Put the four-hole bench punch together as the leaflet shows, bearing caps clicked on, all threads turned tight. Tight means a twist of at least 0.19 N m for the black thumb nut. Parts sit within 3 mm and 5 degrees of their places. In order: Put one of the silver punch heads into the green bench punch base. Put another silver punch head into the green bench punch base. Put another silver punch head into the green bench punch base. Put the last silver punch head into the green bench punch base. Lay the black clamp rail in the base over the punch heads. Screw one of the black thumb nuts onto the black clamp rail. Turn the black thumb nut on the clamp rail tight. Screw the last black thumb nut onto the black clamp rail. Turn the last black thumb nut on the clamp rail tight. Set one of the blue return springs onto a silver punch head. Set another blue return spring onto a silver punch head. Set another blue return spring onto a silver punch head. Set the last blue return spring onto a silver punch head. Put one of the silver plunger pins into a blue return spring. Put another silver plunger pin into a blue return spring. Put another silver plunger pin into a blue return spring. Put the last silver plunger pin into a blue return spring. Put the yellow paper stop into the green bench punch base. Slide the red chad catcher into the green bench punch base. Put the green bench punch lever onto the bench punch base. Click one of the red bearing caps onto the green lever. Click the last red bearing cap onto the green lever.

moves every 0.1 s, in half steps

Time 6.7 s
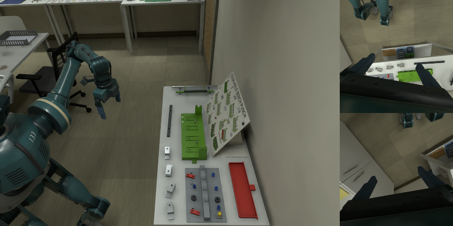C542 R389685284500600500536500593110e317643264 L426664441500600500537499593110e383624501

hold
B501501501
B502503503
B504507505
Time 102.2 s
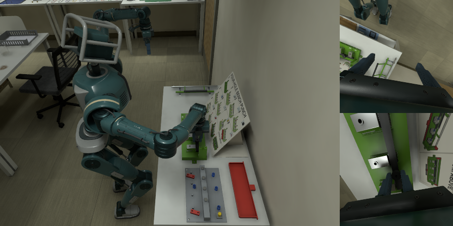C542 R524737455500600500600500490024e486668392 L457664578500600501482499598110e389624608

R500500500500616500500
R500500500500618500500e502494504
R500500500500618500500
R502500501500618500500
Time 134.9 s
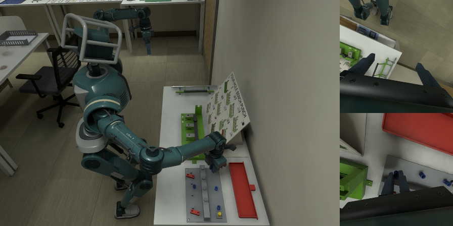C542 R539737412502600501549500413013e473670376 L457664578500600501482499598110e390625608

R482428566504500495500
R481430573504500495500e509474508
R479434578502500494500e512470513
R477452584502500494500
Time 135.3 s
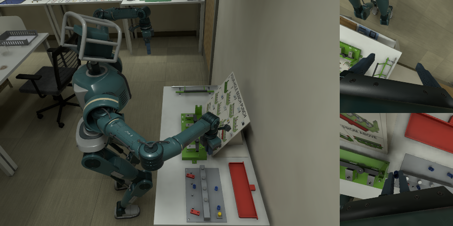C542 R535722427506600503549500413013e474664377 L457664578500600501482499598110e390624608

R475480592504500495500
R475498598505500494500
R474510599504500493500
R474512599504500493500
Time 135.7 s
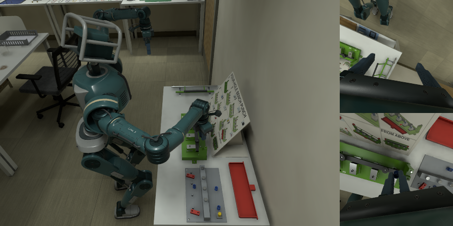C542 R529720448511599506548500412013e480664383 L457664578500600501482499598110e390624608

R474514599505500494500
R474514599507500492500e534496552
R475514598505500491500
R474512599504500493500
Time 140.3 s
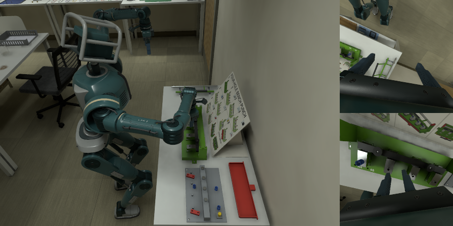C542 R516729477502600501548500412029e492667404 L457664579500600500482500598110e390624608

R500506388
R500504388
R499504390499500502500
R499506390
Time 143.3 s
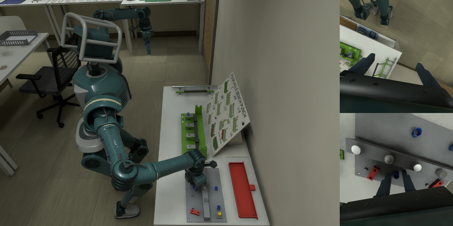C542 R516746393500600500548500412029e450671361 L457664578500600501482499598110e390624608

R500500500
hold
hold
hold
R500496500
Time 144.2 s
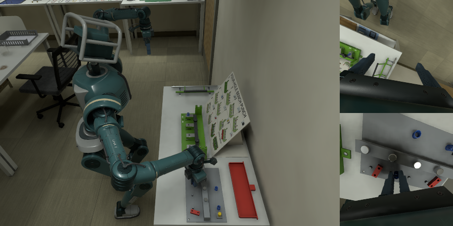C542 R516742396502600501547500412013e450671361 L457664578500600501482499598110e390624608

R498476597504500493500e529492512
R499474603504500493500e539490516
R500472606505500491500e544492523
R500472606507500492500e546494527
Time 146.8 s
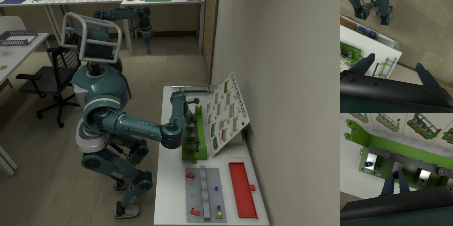C542 R514732485525596513547499412013e492669403 L457664579500600501482499598110e390624608

R502504501
R506502502496500507500
R504502501490500518500
R504502501486500525500
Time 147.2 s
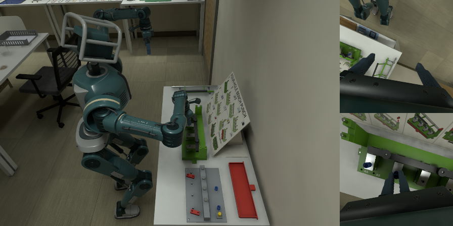C542 R515733485519598509548499412013e493669406 L457664578500600501482499598110e390624608

R502504501485500526500
R502506501487500523500
R500506500491500516500
R500508500496500507500
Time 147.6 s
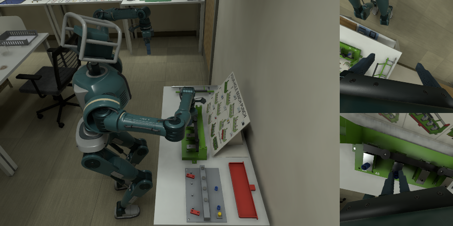C542 R515733486502600500548499412013e495669413 L457664579500600501482499598110e390624608

hold
hold
R498502499502500494500
R497498497506500487500
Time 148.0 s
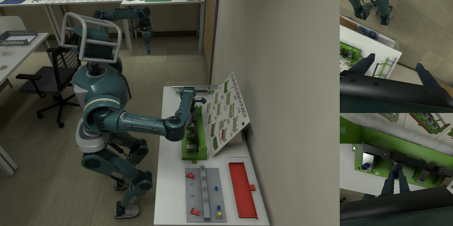C542 R515733486503600500548499412013e495669413 L457664579500600501482499598110e390624608

R497496497513500479500
R496496499514500475500
R496498499514500478500
R497498500509500484500
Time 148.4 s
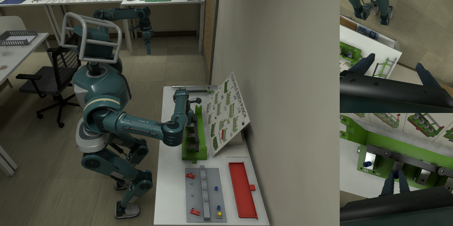C542 R514732485519598510548499412013e492669406 L457664579500600501482499598110e390624608

R497498500506500490500
R498498499504500493500
R498500499503500497500
R500500500501500498500
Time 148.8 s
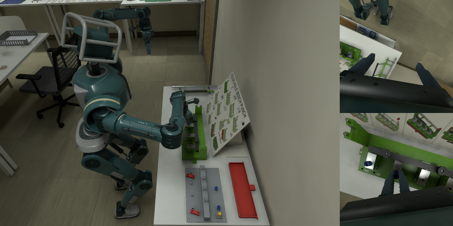C542 R514732485525596513548500412013e492669403 L457664578500600501482499598110e390624608

hold
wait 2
R500502500
R502504501
R503504503
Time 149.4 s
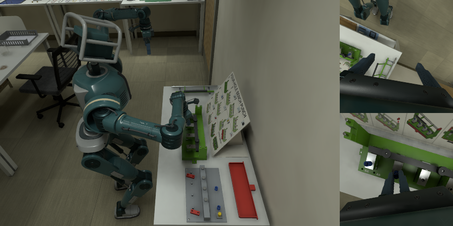C542 R514733485525596513547500412013e492670403 L457664578500600501482499598110e390624608

R505502504
R505502504494500510500e508492518
R504502501489500522500
R504502501485500526500
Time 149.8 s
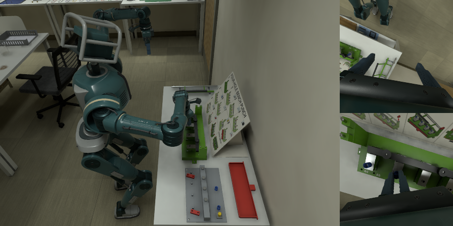C542 R515733486517598509547500412013e493669407 L457664578500600501482499598110e390624608

R503504500486500525500
R502504501488500519500
R500504500494500510500
R500504500
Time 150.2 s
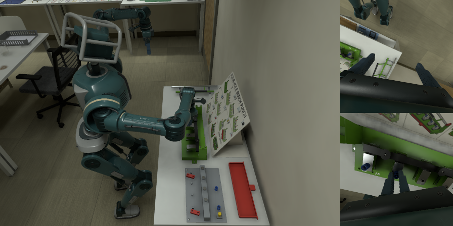C542 R515734486503600500548499412013e495669413 L457664579500600501482499598110e390624608

hold
hold
R500500500499500502500
hold
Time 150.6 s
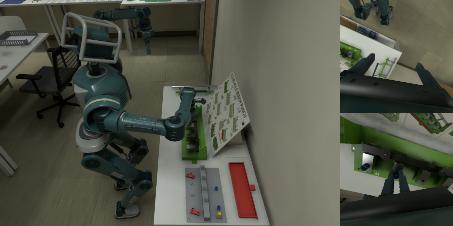C542 R515734486502600500548499412013e495669413 L457664578500600501482499598110e390624608

hold
R500500500502500501510
R500500500502500501509
hold
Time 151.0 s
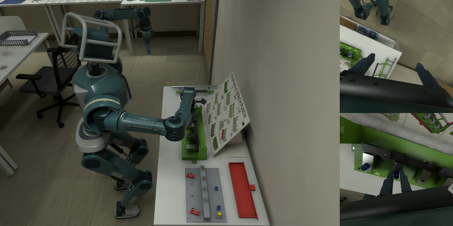C542 R515734486501600500548500412022e495669413 L457664578500600501482499598110e390624608

hold
R500498500
R500482500
R502466494
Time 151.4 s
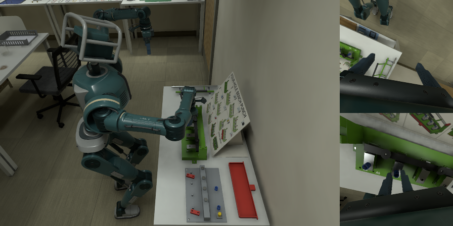C542 R515731486501600501548500412022e495669413 L457664579500600501482499598110e390624608

R509468465
R517478435500500500507
R523484414
R525484405
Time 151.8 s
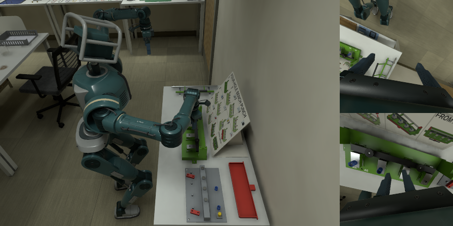C542 R519727471501600501548500412029e491666403 L457664578500600501482499598110e390624608

R525482402
R525482402e463490436
R525484402e461490439
R525486402e463492449
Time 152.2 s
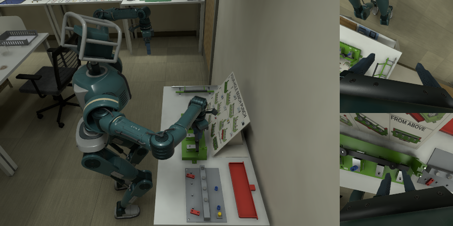C542 R525723449501600501548500412029e483665388 L457664578500600501482499598110e389624608

R526492401
R526496401
R525506402
R526516403
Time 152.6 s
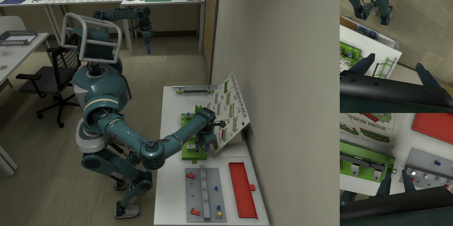C542 R530723428501600501548500412029e474665378 L457664578500600501482499598110e390624608

R527526406499500502500
R525534408
R524538409
R523538408
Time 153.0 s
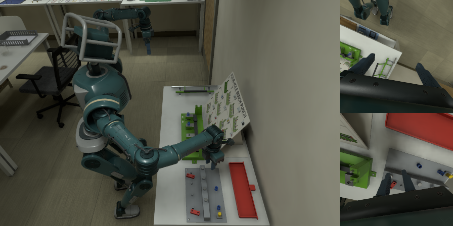C542 R536730407500600501548500412029e469668373 L457664578500600501482499598110e390624608

R523536411
R522534418
R516526439e503502500
R510516461
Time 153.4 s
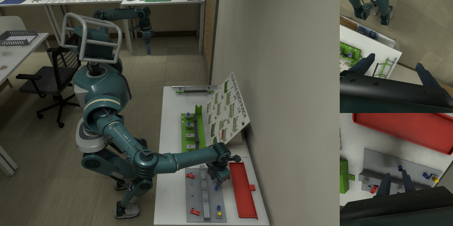C542 R540737392500600501548501412029e468670372 L457664578500600501482499598110e390624608

R506508478
R504504490
hold
R500500500
hold
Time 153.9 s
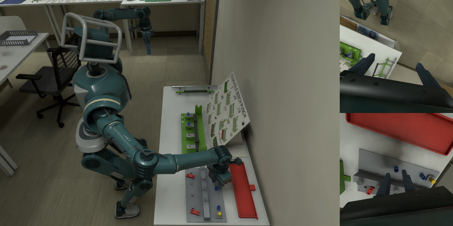C542 R541738390501600501548500412029e468670372 L457664579500600501482499598110e390624608

hold
R500518500
R502534501502500501500
R502538501
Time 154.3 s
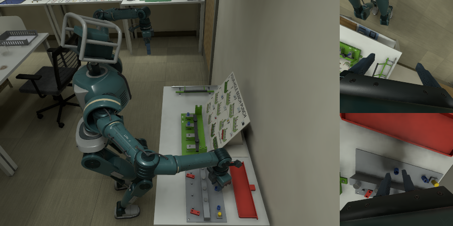C542 R541742390500600501548501412029e469672372 L457664578500600501482499598110e390624608

R502528501500500500500
R497520500
R500510500
R500504500
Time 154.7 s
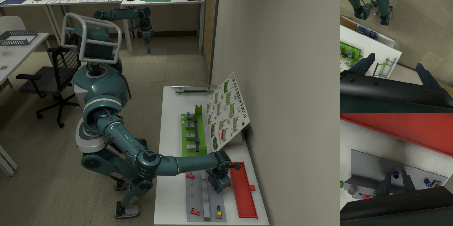C542 R541746390500600501548501412029e469673373 L457664578500600501482499598110e390624608

hold
R500500500500500500479
hold
hold
hold
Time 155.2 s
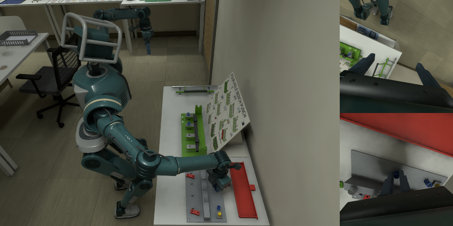C542 R541746390500600501548501412014e469673373 L457664578500600501482499598110e390624608

hold
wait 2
R500492500
R498482506
R489466530503500497500
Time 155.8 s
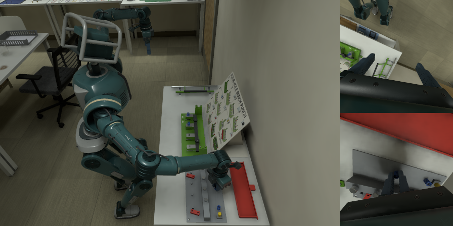C542 R541744390500600501548501412013e469673373 L457664578500600501482499598110e390624608

R480452559502500494500
R472448577504500493500
R468448584504500493500
R469450587504500493500
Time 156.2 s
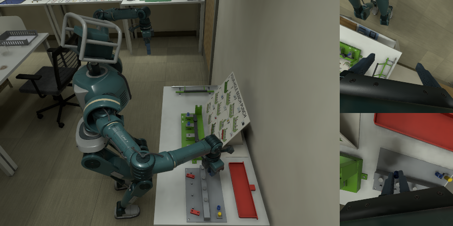C542 R535734406506600503548500412013e465670370 L457664579500600501482499598110e390624608

R469450587505500494500
R469452587507500492500e505484504
R469454590507500492500e509480508
R469462590504500493500
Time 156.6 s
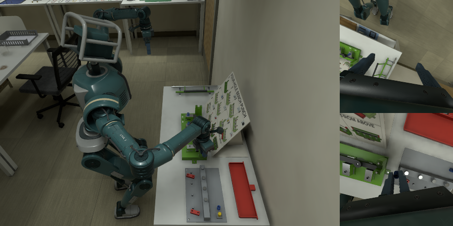C542 R528723425512599507548500412013e466666370 L457664578500600501482499598110e390624608

R468474591504500493500
R466494593505500491500
R465516594507500492500
R466528593507500492500
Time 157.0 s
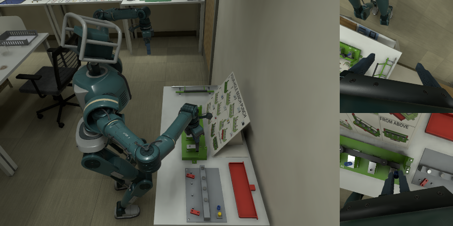C542 R521721445518598510547500412013e472666375 L457664578500600501482499598110e390624608

R468534591505498491500
R472532577504498493500e535504536
R477528562502500494500
R486522541504500495500
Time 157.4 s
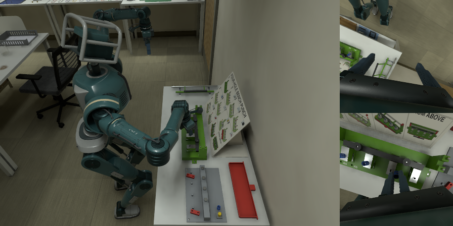C542 R515728462524596512548499412013e480667383 L457664579500600501482499598110e390624608

R491518522
R496514507
R500510503
hold
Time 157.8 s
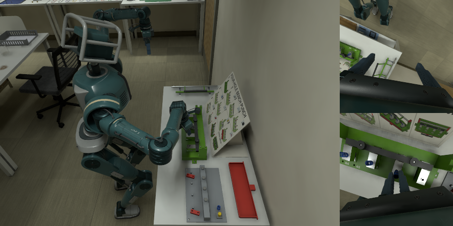C542 R513731465524596514548500412013e481669385 L457664578500600501482499598110e390624608

R500502500
hold
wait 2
R500502500498500499500
R500506500500500497500
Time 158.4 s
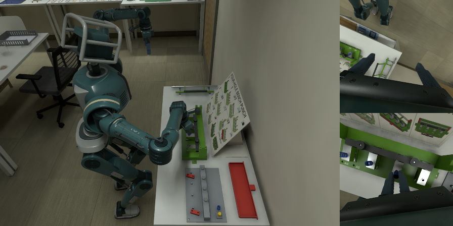C542 R513732465525596513548500412013e481669385 L457664578500600501482499598110e390624608

R500508500500500497500
R503506500
R504504501496500505500
R504502501491502516500
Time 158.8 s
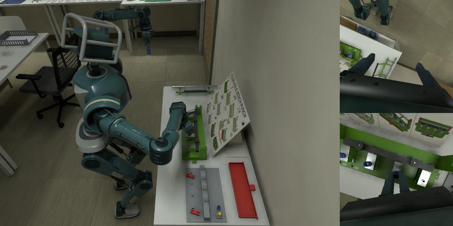C542 R514733465525596512548499412013e482670386 L457664578500600501482499598110e390624608

R504502501486502525500
R504504501483500528500
R502506501487500523500
R502506501492500515500
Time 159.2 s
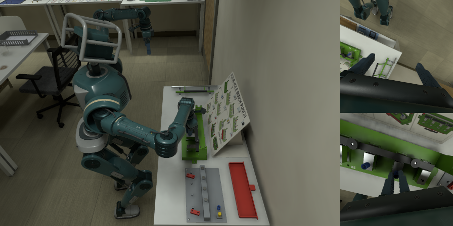C542 R514734466506600502547499412013e487669393 L457664579500600501482499598110e390624608

R500504500495500509500
hold
hold
R500502500500500500510
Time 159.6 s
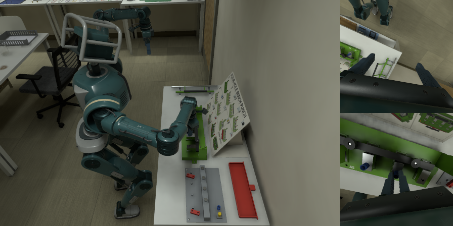C542 R514734466502600500548499412013e488669395 L457664579500600501482499598110e390624608

R500502500500500500509
hold
hold
R500498500
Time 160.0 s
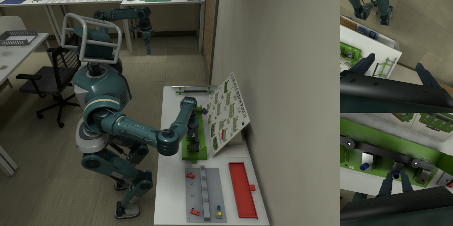C542 R514734466502600500548499412022e488669395 L457664578500600501482499598110e390624608

R500488500
R501478496
R509468468500498500500
R517462435500494500507
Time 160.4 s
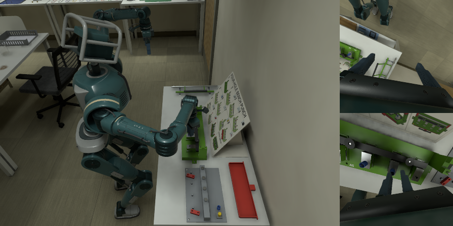C542 R516729461502600500549499413024e486667393 L457664579500600501482499598110e390624608

R522462415500492500500
R524466406500492500500
R525476405500494500500e456486448
R526486401500494500500
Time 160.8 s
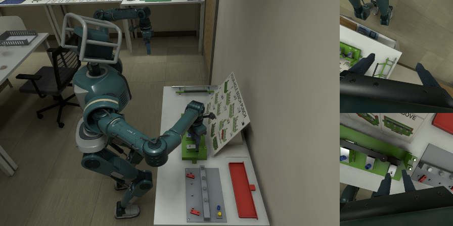C542 R521722440502600501553499415029e477665380 L457664579500600501482499598110e390624608

R525496399499492502500
R525504399499492502500
R526514401500492500500
R525522402500492500500
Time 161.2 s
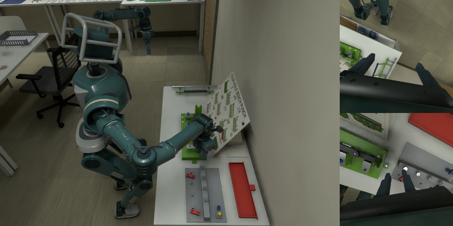C542 R527724418501600501559500419029e468666372 L457664578500600501482499598110e390624608

R525526402500492500500
R525526402500492500500
R525524402497492500500
R526524403497494500500
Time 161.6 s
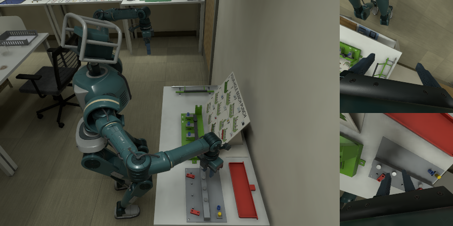C542 R532729397501600500563500423029e463669368 L457664578500600501482499598110e390624608

R526526403500494500500e497502495
R525526402500492500500
R525524405498492499500
R524524409498492499500
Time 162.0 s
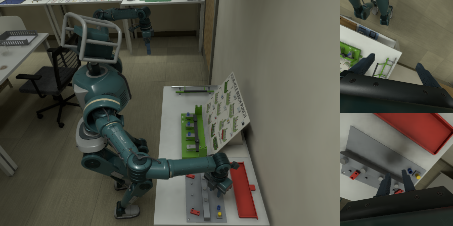C542 R538735376501600501567500426029e463670368 L457664578500600501482499598110e389624608

R518518431498494499500
R513512455
R507506477500498500500
R504502490
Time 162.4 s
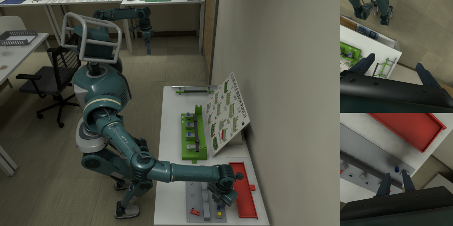C542 R540737367501600501569500428029e465671370 L457664579500600501482499598110e390624608

R501502496
hold
R500500500
hold
R500502500
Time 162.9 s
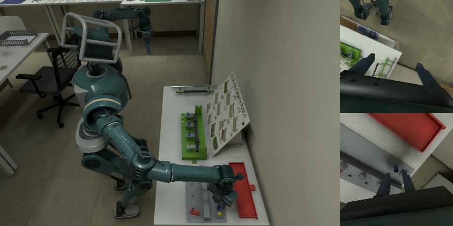C542 R541738367501600501569500428029e466671370 L457664579500600501482499598110e390624608

R499516502
R499532502
R500536503498500499500
R499530502
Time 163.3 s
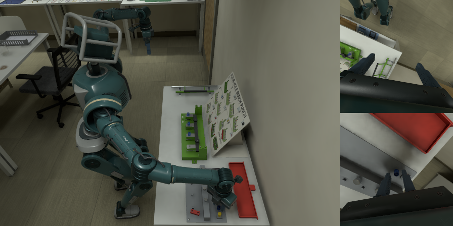C542 R540744367501600500569499428029e466673370 L457664578500600501482499598110e390624608

R500520500
R500512500
hold
hold
R500500500500500500479
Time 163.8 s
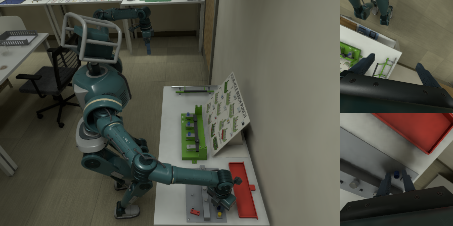C542 R540746367501600500569499428029e466674371 L457664579500600501482499598110e390624608

hold
hold
hold
hold
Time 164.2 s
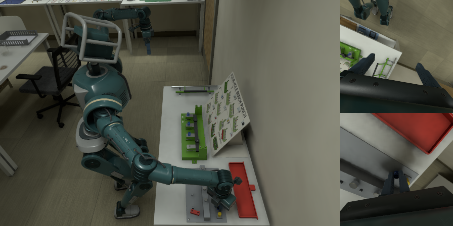C542 R540746367501600500569499428013e466674371 L457664579500600501482499598110e390624608

hold
R500498500
R500492500
R500484503
R492468527501500498500
